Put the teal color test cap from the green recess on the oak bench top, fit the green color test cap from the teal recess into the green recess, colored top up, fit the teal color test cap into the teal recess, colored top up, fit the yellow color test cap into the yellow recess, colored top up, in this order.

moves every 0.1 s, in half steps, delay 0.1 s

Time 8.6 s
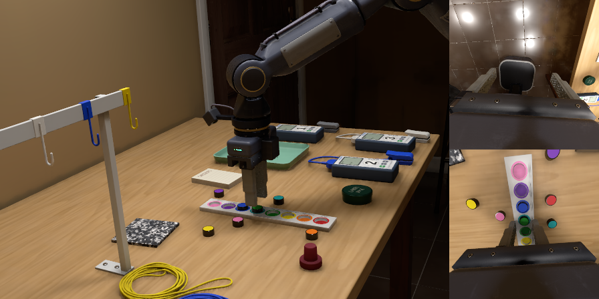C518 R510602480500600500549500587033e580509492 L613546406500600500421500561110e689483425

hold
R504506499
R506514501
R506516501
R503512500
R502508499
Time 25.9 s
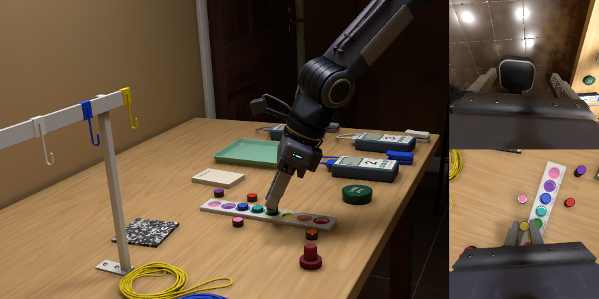C518 R518599470458591505512500599020e597493481 L613546406500600500421500561110e689483425

R532510514500508500500
R513512505
R504508502
hold
hold
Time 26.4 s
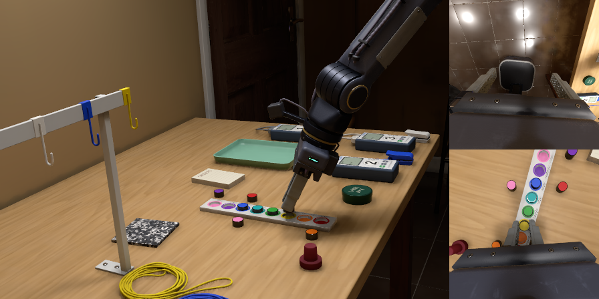C518 R523602473458591507517500599020e601492479 L613546406500600500421500561110e689483425

R503498500
hold
hold
R500498500
hold
R502498499
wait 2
R501504502
R501510502
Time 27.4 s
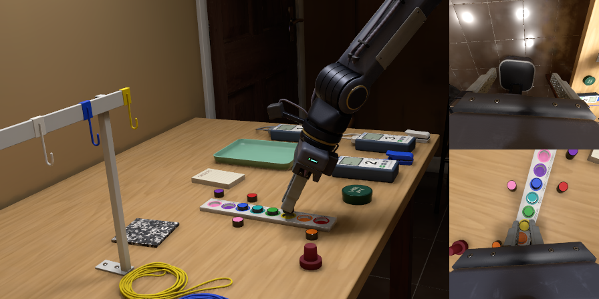C518 R523602473458591507516500599020e600492479 L613546406500600500421500561110e689483425

R500510500
R502508499
R503508500
R503508500
R503506500
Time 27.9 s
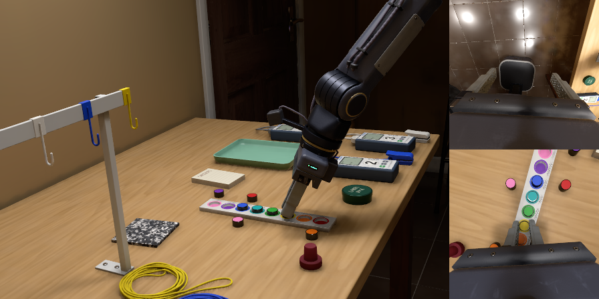C518 R522605473458591507516500599020e599494478 L613546406500600500421500561110e689483425

R503502500
hold
hold
R503502500500500500512
hold
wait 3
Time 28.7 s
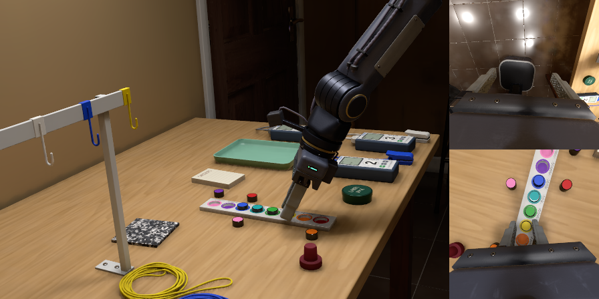C518 R522606472458590507516500599032e599494478 L613546406500600500421500561110e689483425

hold
R504494502
R504482502
R503460500500500500540
R503438500500500500540
R503420500500500500540
R501412502500500500540
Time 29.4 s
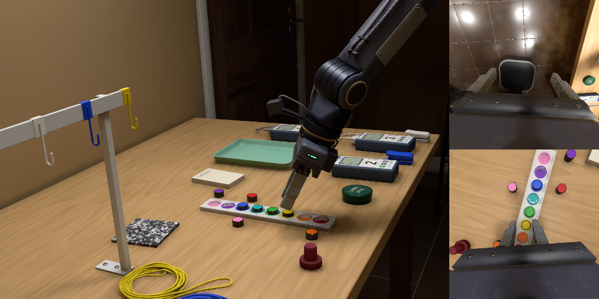C518 R523598473458591507516500599032e602490480 L613546406500600500421500561110e689483425

R500414500500500500540
R502422499500500500540
R503450500500500500540
R503476500500500500538
R501494502
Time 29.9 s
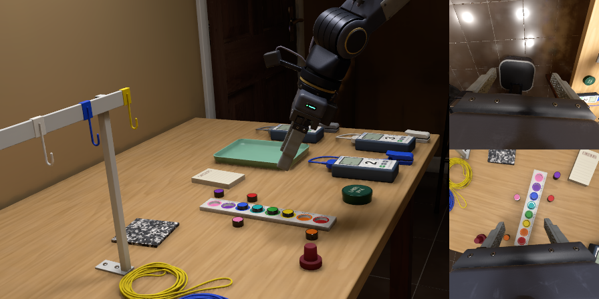C518 R523579473458591506516500599086e610482488 L613546406500600500421500561110e689483425

hold
R503498500
hold
hold
hold
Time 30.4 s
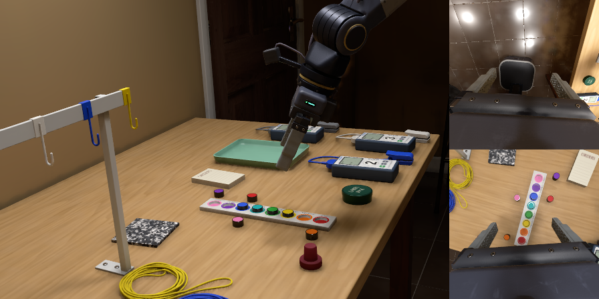C518 R522579473459591507516500599110e610482488 L613546406500600500421500561110e689483425

hold
hold
hold
hold
hold
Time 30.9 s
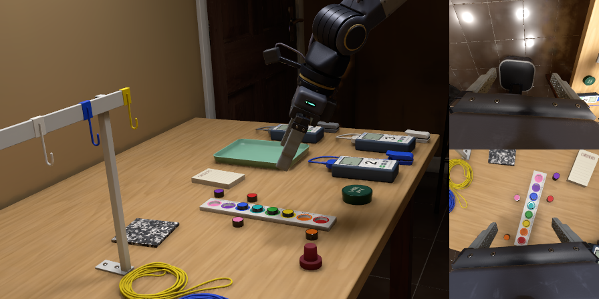C518 R522579473459591507516500599110e610482488 L613546406500600500421500561110e689483425

done
